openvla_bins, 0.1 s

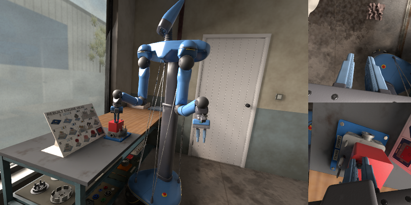R -310 154 1196, -8 98 17, -98 -5 -19, 12. L 278 223 862, -3 100 0, -92 -3 39, 24. Base. Camera 527, 8 -98 -17

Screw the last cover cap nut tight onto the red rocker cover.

128 128 128 125 168 135 24 128 128 128 128 128 128 66 128 128 128
